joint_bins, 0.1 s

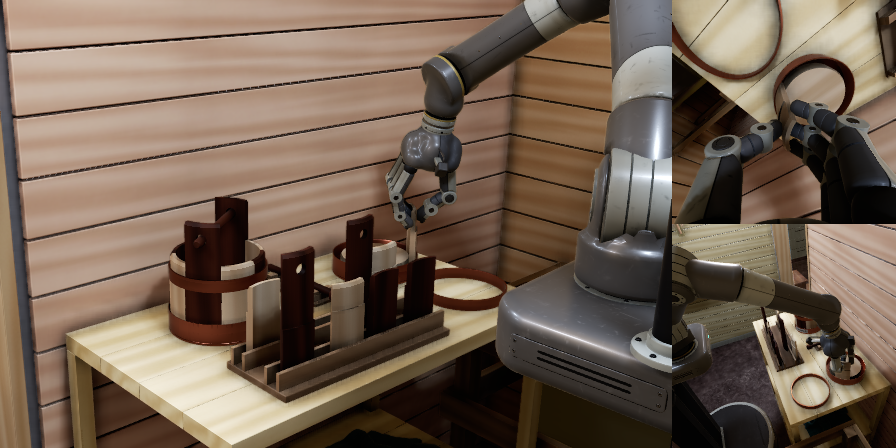R joints 63 46 48 96 -55 49 -59, 634 -293 123, 25 -4 -97, 66 74 14, 3, tips 0 -12 173, 30 16 177, 0 14 176, -30 17 177. Torso joints 804. Base. Camera -373 1008 630, 65 -69 -31, -73 -69 2

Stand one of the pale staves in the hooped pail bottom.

128 126 128 131 128 126 130 0 128 128 128 128 128 128 128 128 128 128 128 128 128 128 128 128
